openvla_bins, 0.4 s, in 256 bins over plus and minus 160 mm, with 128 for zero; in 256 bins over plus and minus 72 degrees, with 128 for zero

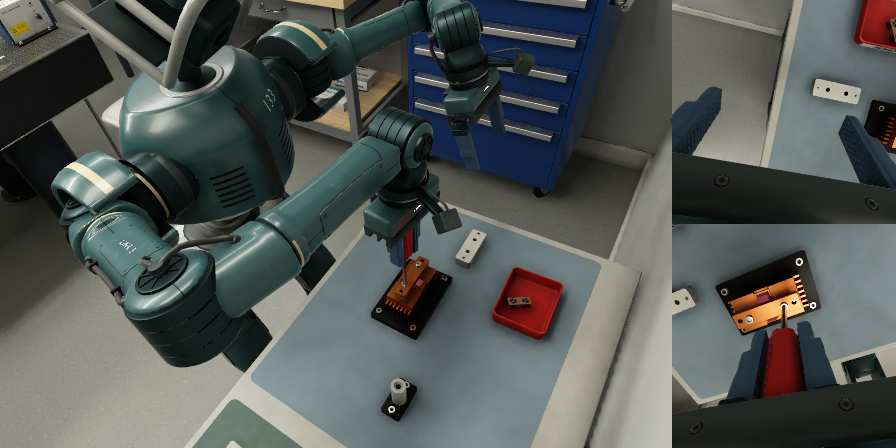R 103 41 691, 13 68 72, -67 60 -44, 24. L 262 -138 803, 38 75 54, -57 65 -50, 102. Base. Camera 704, -13 -67 -73

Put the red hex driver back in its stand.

126 120 117 126 117 116 0 128 128 128 128 128 128 237 128 128 128
